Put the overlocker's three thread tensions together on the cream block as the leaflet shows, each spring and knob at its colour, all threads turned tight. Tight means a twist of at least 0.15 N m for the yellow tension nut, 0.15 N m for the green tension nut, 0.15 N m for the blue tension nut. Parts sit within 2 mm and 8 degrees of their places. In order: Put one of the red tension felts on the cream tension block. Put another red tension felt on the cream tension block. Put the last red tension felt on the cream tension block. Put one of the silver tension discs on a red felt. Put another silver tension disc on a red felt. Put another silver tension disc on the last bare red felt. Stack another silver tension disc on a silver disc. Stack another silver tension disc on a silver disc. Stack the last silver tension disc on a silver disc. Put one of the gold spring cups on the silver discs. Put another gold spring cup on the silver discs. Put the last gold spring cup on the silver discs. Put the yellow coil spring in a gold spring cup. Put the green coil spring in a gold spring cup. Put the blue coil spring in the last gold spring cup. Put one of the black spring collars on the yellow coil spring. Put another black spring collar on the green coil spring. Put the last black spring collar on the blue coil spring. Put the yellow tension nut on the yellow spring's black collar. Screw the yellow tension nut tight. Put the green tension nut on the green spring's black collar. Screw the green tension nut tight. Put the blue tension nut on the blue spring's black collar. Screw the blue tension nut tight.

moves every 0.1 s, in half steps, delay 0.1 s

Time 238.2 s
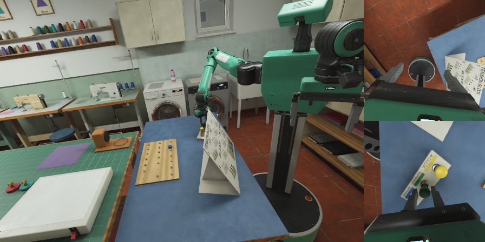C525 R523653539501600500411501455036e560540602 L584564353501600501414500551110e676522352

R503498501500492500500
R503498501500454500500
R501498502500412500500
R501498502500390500500
R503498501500384500500e463460476
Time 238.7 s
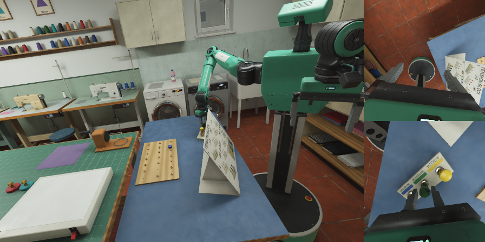C525 R522653539501600500437501422036e554533599 L584564353501600501414500551110e676522352

R502498499501384502500
R503498501501386502500
R503498501500386500500
R503498501500386500500
R502498499500386500500e462466466
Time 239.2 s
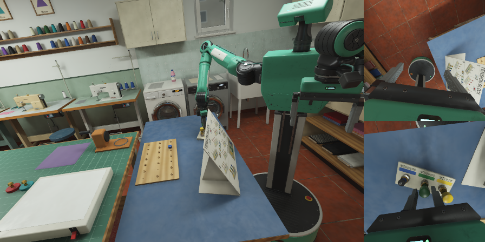C525 R523653539501600501536501407036e544523591 L584564353501600501414500551110e676522352

R502498499500384500500
R503498501500386500500
R503498501500386500500
R501498502500386500500
R501498502500384500500
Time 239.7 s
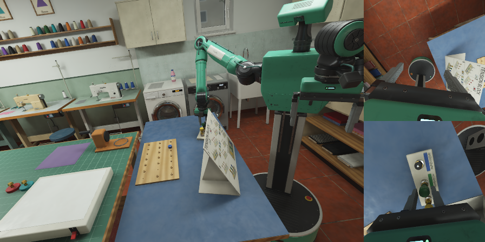C525 R523653539500600501599500484036e534514580 L584564353501600501414500551110e676523352

R502498499500386500500
R502498499500386500500
R503498501500386500500
R503498501500386500500
R503498501500386500500
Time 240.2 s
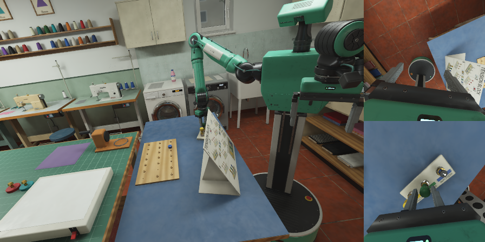C525 R523653539500600500564499577036e524508566 L584564353501600501414500551110e676522352

R502498499500386500500
R502498499500386500500
R503498501500386500500e479496468
R503498501501386502500e489500488
R503500501501394502500e495502498
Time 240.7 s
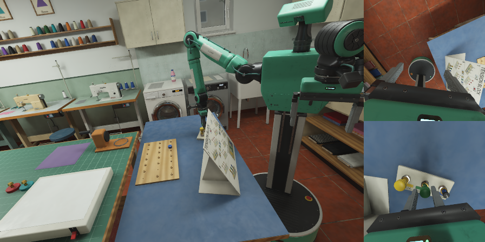C525 R523653539501600500466500594036e518506557 L584565353501600501414500551110e676522352

R504500503500432500500e497502499
hold
R503498501500496500500
hold
R503498501501500502464
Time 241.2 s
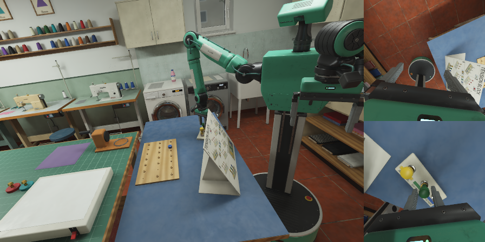C525 R523653539501600500431501572036e518506557 L584564353501600501414500551110e676522352

hold
hold
hold
R503498501500508500500
R503498501500548500500
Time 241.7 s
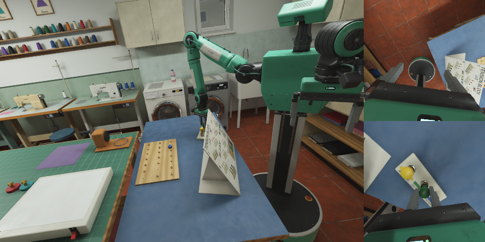C525 R523653539500600500431500573026e518506558 L584564353501600501414500551110e676522352

R504498503500590500500
R504498503500612500500
R505498502500616500500
R504498500498614501500
R504498500498614501500
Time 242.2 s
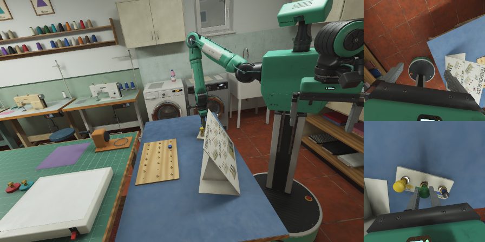C525 R522653539501600501510499600026e526509569 L584564353501600501414500551110e676522352

R504498500498614501500
R505498497498614501500
R505498497498616501500
R505498497498614501500
R504498495498614501500
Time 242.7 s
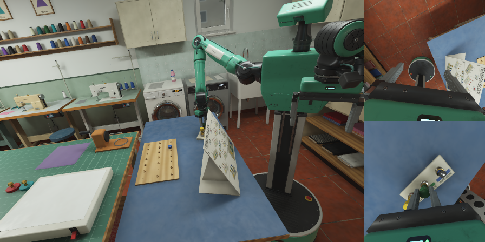C525 R522653539501600501591499542026e536516583 L584564353501600501414500551110e676522352

R503498496498616501500
R503498496499614503500e543540543
R503498496499616503500
R503498496499616503500
R501498497499614503500e538542534
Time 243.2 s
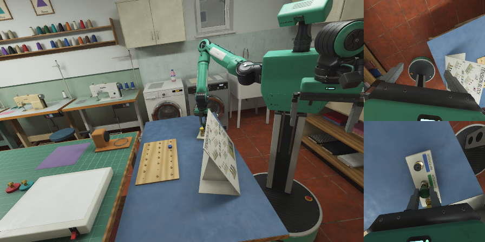C525 R523653539501600501581499442026e547526593 L584564353501600501414500551110e676523352

R501498497499614503500
R501498497499616503500
R499498498499616503500e539548527
R500498500501614502500
R500498500501614502500
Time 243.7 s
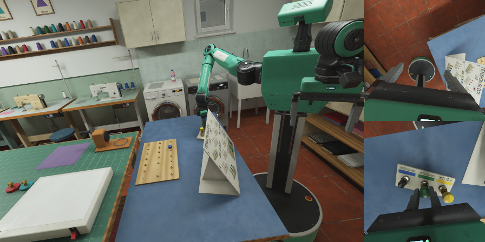C525 R523653539501600500490500401026e557537601 L584564353501600501414500551110e676522352

R500498500501614502500e516524510
R501498502501616502500e500504500
R501498502501608502500e500504500
R502498504500568500500
R502498504500526500500
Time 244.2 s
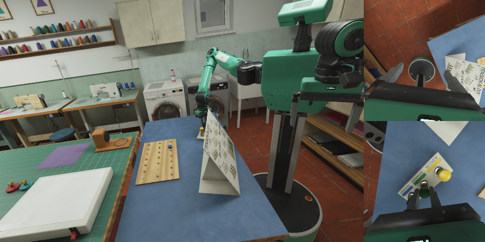C525 R523653538501600500412501453026e560541602 L584565353501600501414500551110e676523352

hold
hold
R502498504501500502510
hold
hold
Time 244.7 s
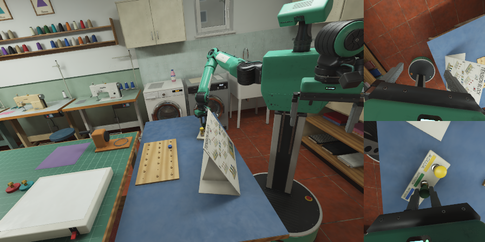C525 R523653539500600500409500458036e560541602 L584564353501600501414500551110e676522352

hold
R503498501500492500500
R503498501500450500500
R503498501500404500500
R502498499500382500500
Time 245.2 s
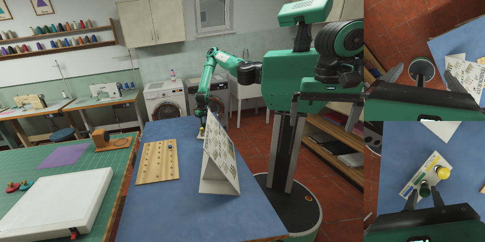C525 R523653539501600500429501430036e557536600 L584564353501600501414500551110e676522352

R502498499500378500500e456456471
R501498502501376502500
R501498502501376502500
R503498501500378500500e458464467
R503498501500378500500
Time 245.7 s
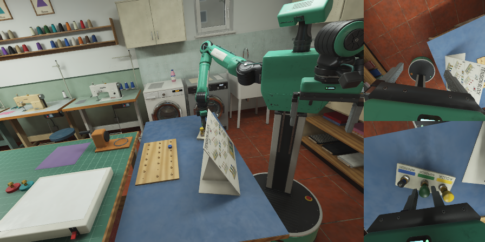C525 R523653539501600501531501405036e545525592 L584564353501600501414500551110e676522352

R502498499500378500500
R502498499500378500500
R503498501500376500500
R501498502500376500500
R503498501500376500500
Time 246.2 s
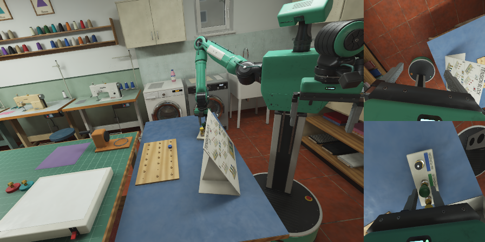C525 R523653539501600501599500486036e534515580 L584565353501600501414500551110e676522352

R503498501500378500500
R503498501500378500500
R500498500500378500500
R502498499500378500500
R503498501500378500500
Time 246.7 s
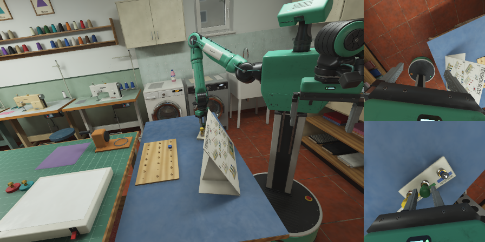C525 R522653539501600500556499583036e524508566 L584564353501600501414500551110e676522352

R503498501500378500500
R503498501500378500500
R503500501500378500500e481498472
R503500501501378502500e493502490
R503498501501380502500e497502499
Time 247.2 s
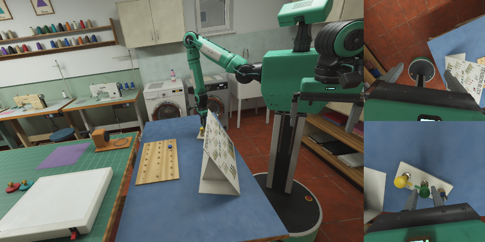C525 R522653539501600500451500587036e518506557 L584565353501600501414500551110e676522352

R503498501502386499500e495500496
R503498501502426499500
hold
hold
hold
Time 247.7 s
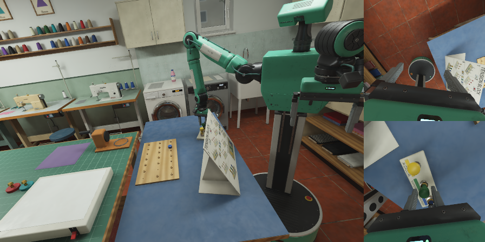C525 R523653539501600501413500549036e518506557 L584565353501600501414500551110e676522352

R503498501498500501464
hold
hold
hold
R501498502501508502500
R501498502501550502500
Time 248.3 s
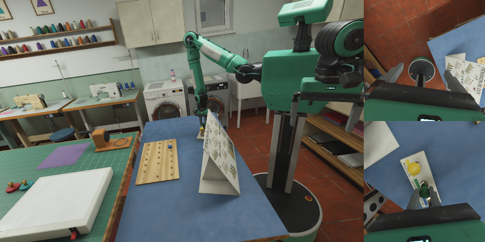C525 R523653539501600500413501550026e518507557 L584564353501600501414500551110e676522352

R502498504500596500500
R502498504500620500500
R504498503500624500500
R504498503500622500500
R504498500500624500500
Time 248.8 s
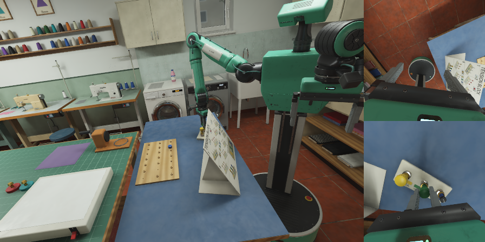C525 R522653539501600501484500599026e526510570 L584564353501600501414500551110e676522352

R504498500501624502500
R504498500499624503500
R504498500498622501500
R505498497498622501500
R505498497498622501500
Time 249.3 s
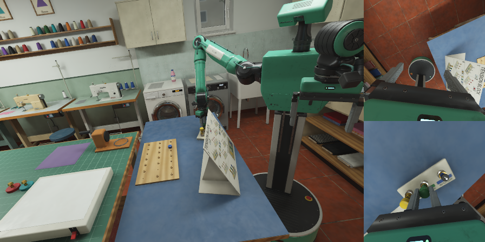C525 R522653539501600501582499558026e537517584 L584564353501600501414500551110e676522352

R504498498498622501500
R503498496498622501500e543542543
R503498496498624501500
R503498496499624503500
R503498496499624503500e542546534
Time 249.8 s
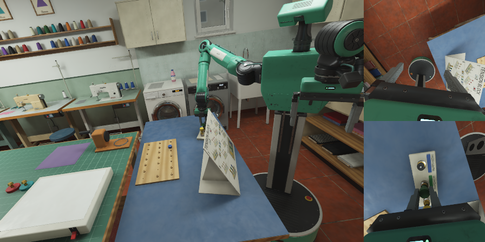C525 R523653539501600501587499451026e548527594 L584564353501600501414500551110e676522352

R501498497499622503500
R501498497499622503500e542552530
R502498499499622503500
R500498500501622502500e524536517
R500498500501624502500e517526511
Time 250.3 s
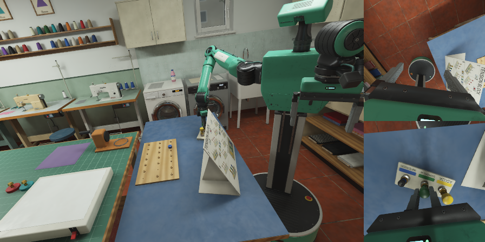C525 R523653539501600500495500400026e558539601 L584564353501600501414500551110e676522352

R500498500501624502500e505508504
R501498502500622500500e496500497
R501498502500616500500e494498496
R502498504500574500500
R502498504500530500500
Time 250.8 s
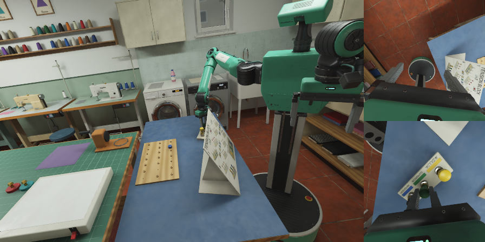C525 R523653538501600500411501455026e559540602 L584565353501600501414500551110e676522352

hold
hold
R502498504500498500510
hold
hold
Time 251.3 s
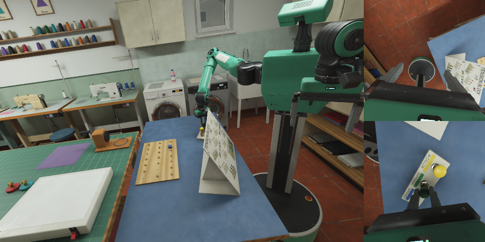C525 R523653539501600500408501460036e560540602 L584564353501600501414500551110e676522352

hold
R504498500501492502500
R504498500501456502500
R503498501500418500500
R500498500500398500500e461462477
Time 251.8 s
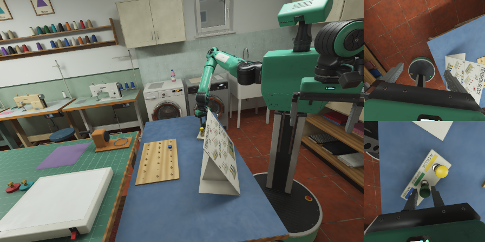C525 R523653539500600500419500442036e556536600 L584564353501600501414500551110e676522352

R500498500500394500500
R503498501500396500500
R503498501500394500500
R503498501501394502500e467468474
R503498501501394502500
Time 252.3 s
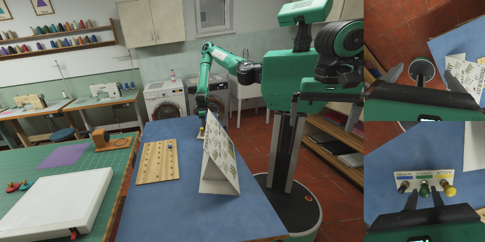C525 R523653539501600500501500400036e547526593 L584564353501600501414500551110e676522352

R503498501500394500500
R502498499500394500500
R500498500500394500500
R503498501500394500500e466474464
R503498501500394500500
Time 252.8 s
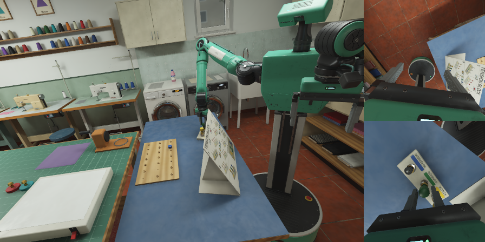C525 R523653539501600501582500443036e537518584 L584564353501600501414500551110e676522352

R503498501500402500500
R503498501500438500500
R503498501500476500500
hold
hold
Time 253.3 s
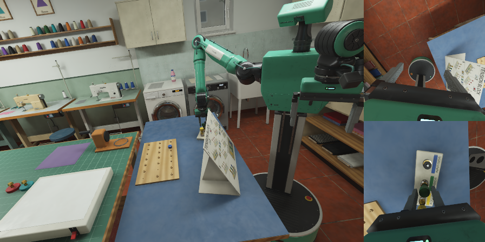C525 R523653539501600501600499497036e533514578 L584565353501600501414500551110e676522352

R503498501500502500464
hold
hold
hold
R501500502498506501500
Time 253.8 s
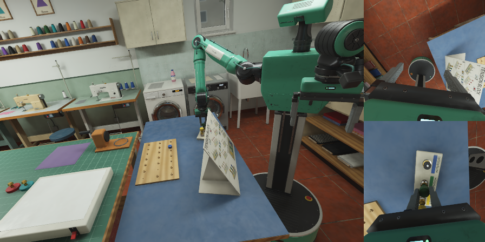C525 R523653539501600501600499497026e533514578 L584564353501600501414500551110e676523352

R501500502498542501500
R501500502500584500500
R503500501500606500500
R503500501500608500500
R503500501500608500500
